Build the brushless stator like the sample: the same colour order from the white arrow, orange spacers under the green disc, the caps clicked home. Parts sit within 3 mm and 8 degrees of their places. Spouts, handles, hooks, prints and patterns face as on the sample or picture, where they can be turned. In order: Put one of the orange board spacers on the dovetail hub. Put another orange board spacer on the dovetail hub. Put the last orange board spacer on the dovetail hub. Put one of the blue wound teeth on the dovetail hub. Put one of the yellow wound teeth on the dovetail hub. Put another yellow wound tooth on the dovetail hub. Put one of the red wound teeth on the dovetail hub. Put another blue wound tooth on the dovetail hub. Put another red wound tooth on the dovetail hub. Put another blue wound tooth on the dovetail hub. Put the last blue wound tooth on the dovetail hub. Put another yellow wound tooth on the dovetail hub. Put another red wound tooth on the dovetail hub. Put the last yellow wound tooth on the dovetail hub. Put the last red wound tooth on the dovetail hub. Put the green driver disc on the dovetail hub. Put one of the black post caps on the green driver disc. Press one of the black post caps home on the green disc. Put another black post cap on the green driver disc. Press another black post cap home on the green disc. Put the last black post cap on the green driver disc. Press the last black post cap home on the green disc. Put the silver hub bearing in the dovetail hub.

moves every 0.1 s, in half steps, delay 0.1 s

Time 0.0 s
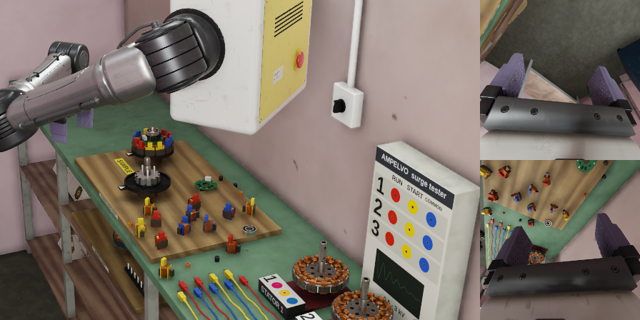C524 R482692764500600500540500592094e519574778 L409686687500600500460500408094e394645607

hold
L500502500
L506506500500502500500
L512516498500506500500e510518500
L522526499500512500500e518532499
L532534497500516500500e524544499
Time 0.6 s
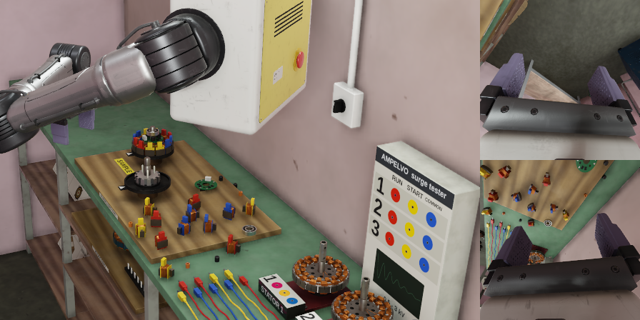C524 R482692764500600500540500592094e519574778 L411688687500600500457500410094e396648607

L540542498500518502500e532552499
L548548496502522502500e540560498
L556552496502524500500e550566494
L562554492502526500500e558572492
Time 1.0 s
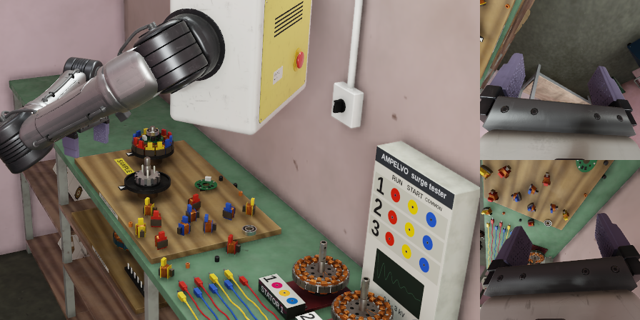C524 R482692764500600500540500592094e519574778 L420697686499600501444500417094e404661606

L570554493502528502500e568576491
L576552491502528502500e576576489
L581550487502526500500e585574487
L581546485502526500500e593570484
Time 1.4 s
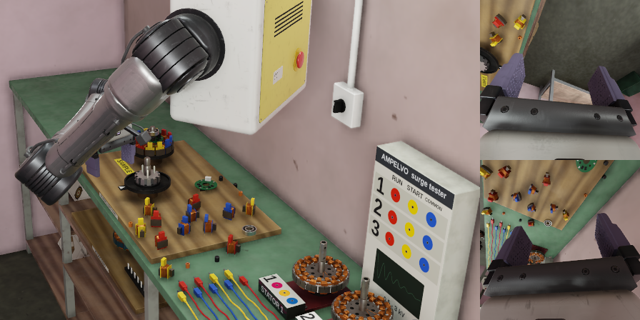C524 R482692764500600500540500592094e519574778 L436709684499600503429501430094e421677604

L585540483502524500500e599566482
L583534481502522500500e601558480
L579528481502520502500e603550480
L575522479500518502500e601540480
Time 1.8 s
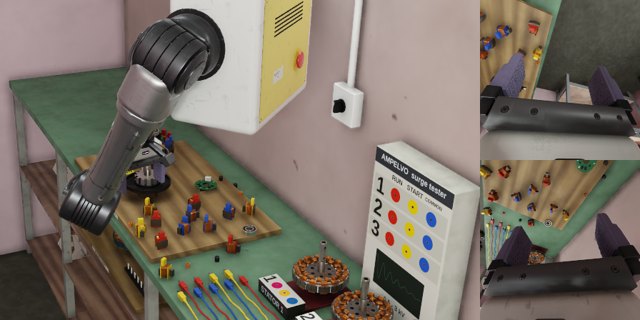C524 R482692764500600500540500592094e519574778 L453717680500600504417502444094e442690599

L571516477498516500500e599532480
L565512477498514500500e595526480
L557510476498512500500e587520481
L551506478496510500500e577512483
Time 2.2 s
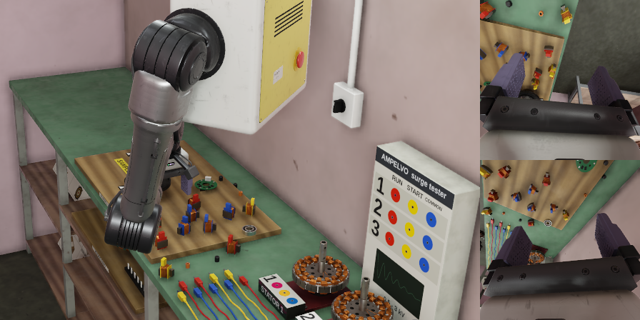C524 R482692764500600500540500592094e519574778 L468720675499600503411501454094e462696595

L543502482496508500500e567506487
L535502485496506500500e557504488
L527502487498504500500e544504490
L518500489498504500500e530502493
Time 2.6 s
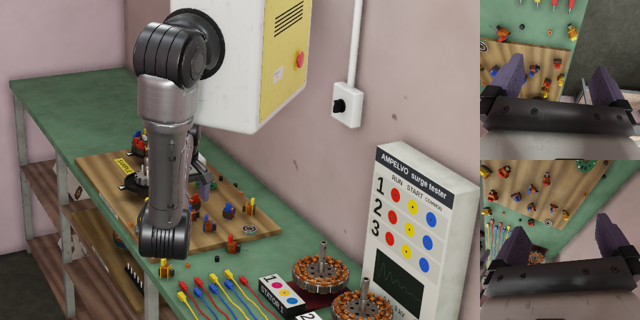C524 R482692764500600500540500592094e519574778 L477721671500600501409500459094e475697592

Le516500497
L502500498
hold
hold
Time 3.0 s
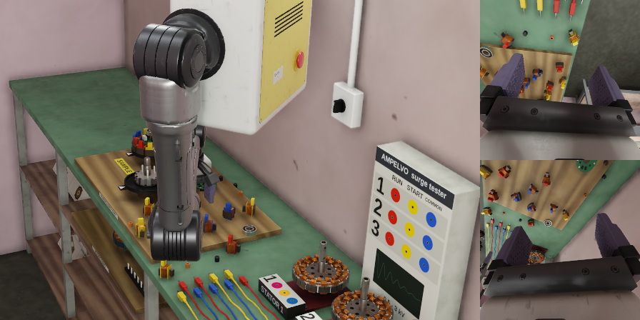C524 R482692764500600500540500592094e519574778 L479721670500600500408500460094e477697592

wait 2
B500500503
B501500508
B501499513
B501498518
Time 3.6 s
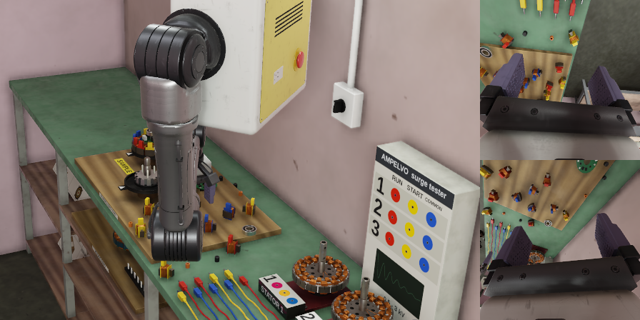C524 R480692763500600500538500592094e516574779 L478721670500600500409500459094e478697591

B502499523
B502499528
B502498533
B503497538
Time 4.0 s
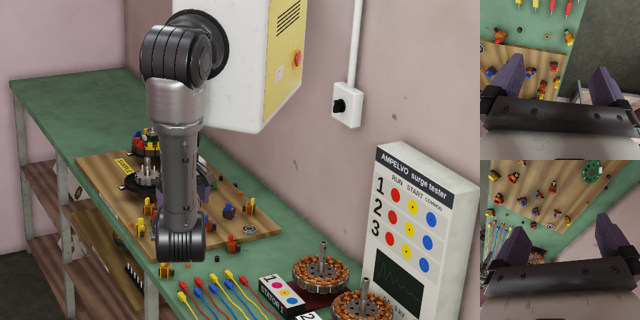C524 R470692762500600500531500595094e503574780 L474721668500600500412500452094e481697590

B503496543
B503496547
B504496552
B505495556
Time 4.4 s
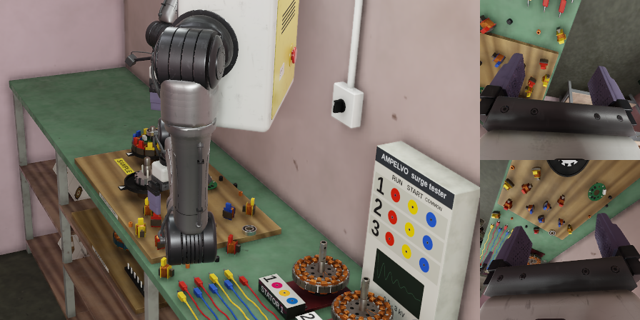C524 R453692758500600500519500598094e482574780 L469721666500600500419500441094e486697589

B505494559
B504493563
B504492567
B505491570
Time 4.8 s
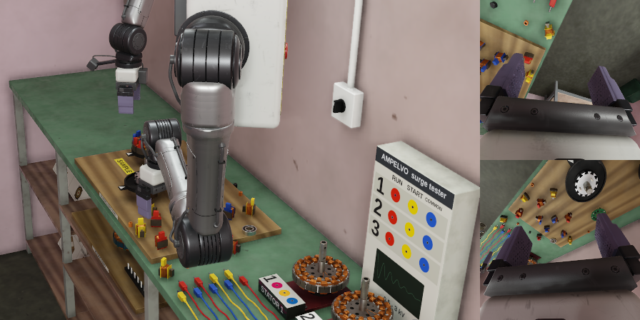C524 R429692749500600500500500600094e453574776 L463721662500600500432500427094e493697589

B505490573
B505489576
B505488578
B504487580
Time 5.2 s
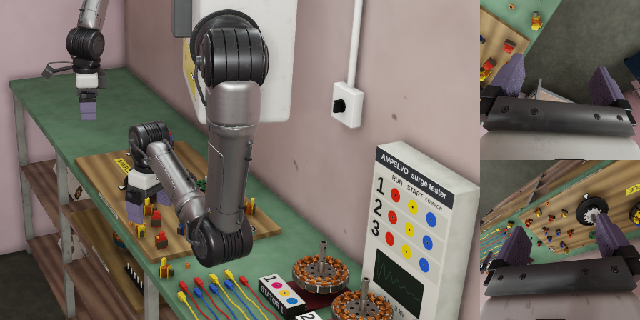C524 R404692734500600500478500598094e421574766 L456721656500600500449500414094e502697592

B503486582
B502485584
B501484585
B501484586
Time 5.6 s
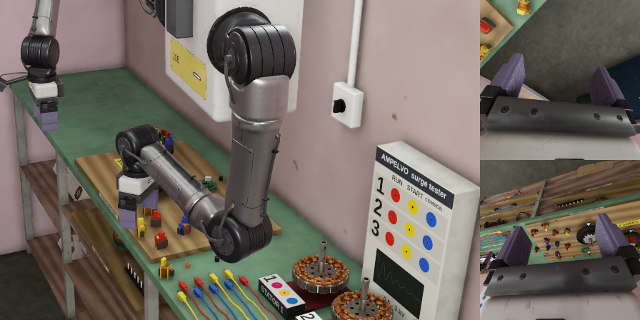C524 R381692713500600500455500589094e390574748 L451721650500600500472500404094e511697600

B500484588
B498484587
B497484587
L500500502 B497484587
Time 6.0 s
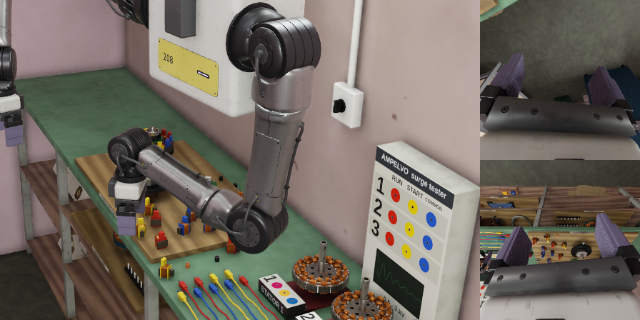C524 R365692686500600500433500575094e364574722 L448721644500600500498500400094e520697611

B496485587
B494486586
B493486585
B493487584
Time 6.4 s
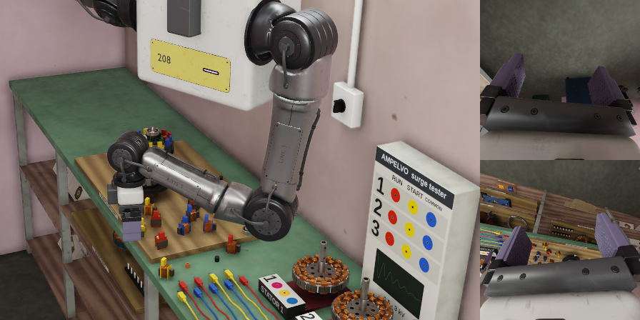C524 R358692658500600500416500555094e348574692 L449721638500600500524500403094e527697625

B493488582
B493489580
B492490577
B492492574
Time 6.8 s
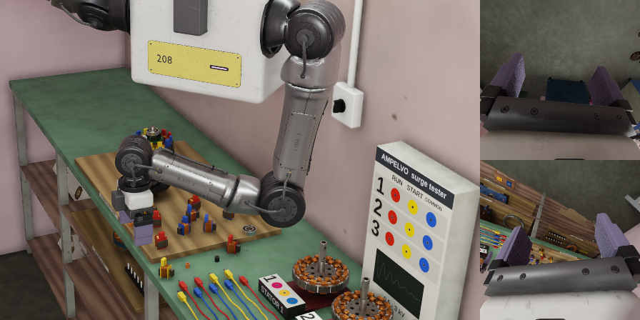C524 R359692630500600500406500533094e342574662 L453721633500600500547500412094e532697639

B492492572
B493493569
B493495565
B494496561
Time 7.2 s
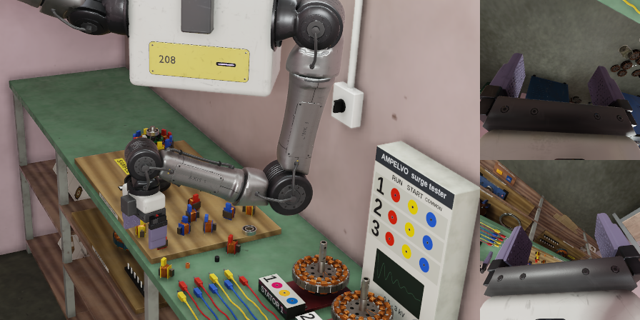C524 R367692608500600500401500512094e344574636 L458721630500600500564500423094e534697653

B494496558
B494496554
B495497549
B496498545
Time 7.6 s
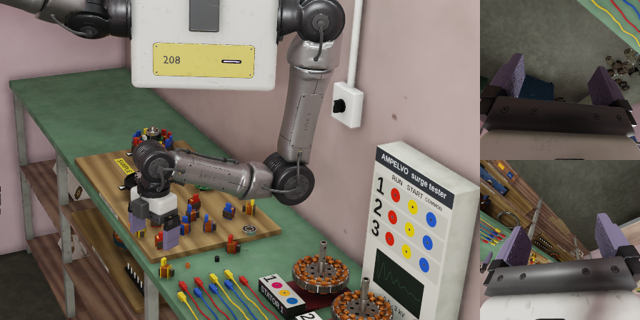C524 R378692591500600500400500495094e350574615 L463721629500600500576500435094e535697663

B496499541
B496499535
B497499530
B498499526
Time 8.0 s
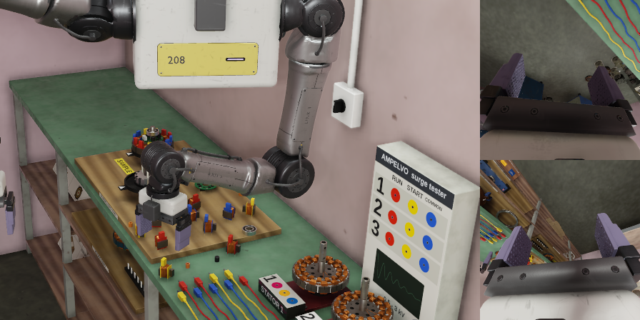C524 R388692580500600500401500484094e356574602 L468721628500600500583500445094e535697670

B499499521
B499500516
B499500511
hold
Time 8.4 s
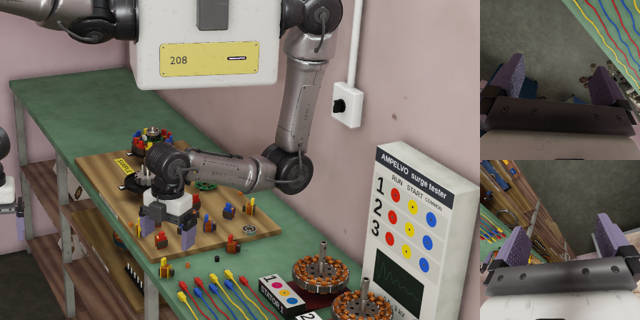C524 R393692575500600500402500478094e360574596 L470721627500600500586500450094e535697673

hold
hold
hold
hold
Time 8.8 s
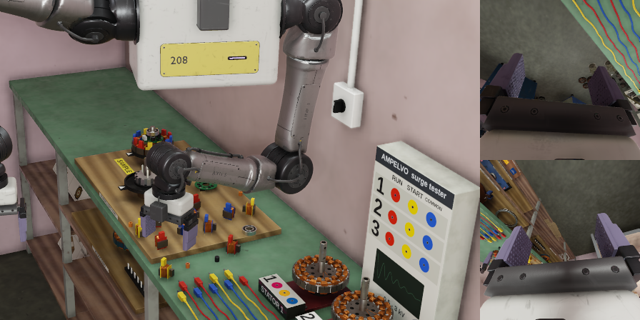C524 R393692575500600500403500477094e360574596 L470721628500600500587500450094e535697673

hold
B500500502
B500500507
B500500513
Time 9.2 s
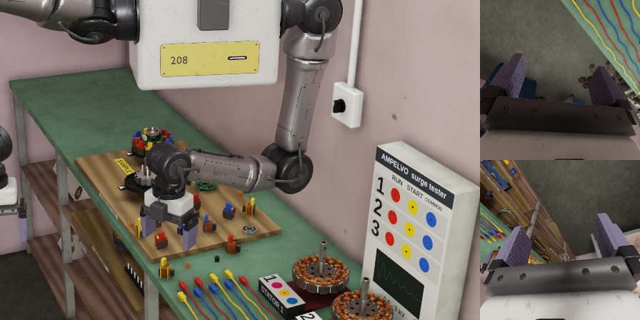C524 R394692575500600500403500477094e360574595 L471721627500600500587500450094e535697673

B500500520
B500500527
B500500534
B500500540
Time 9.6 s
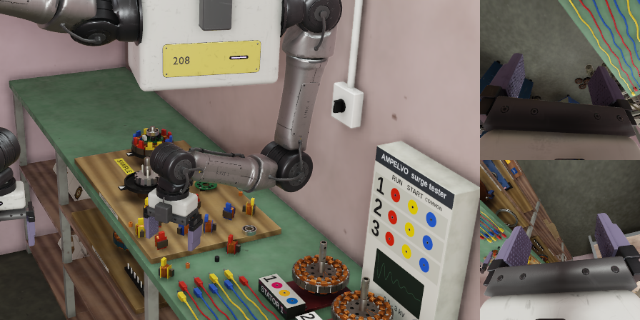C524 R401692569500600500404500471094e367574585 L474721627500600500590500456094e534697677

B500500546
B500500552
B500500557
B500500562
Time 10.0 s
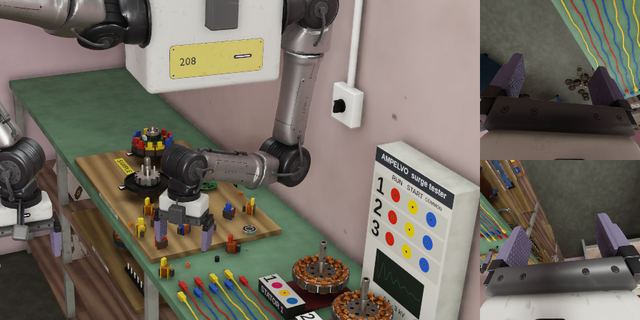C524 R416692558500600500410500457094e382574568 L481721625500600500595500470094e533697685

B500500567
B500500571
B500500574
B500500578
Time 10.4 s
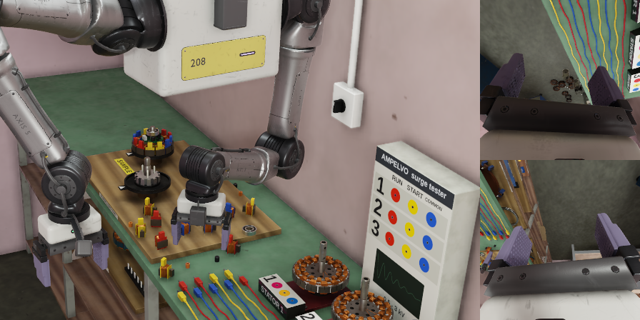C524 R441692546500600500420500440094e406574549 L490721625500600500599500490094e530697694

B500500580
B500500582
B500500584
B500500585
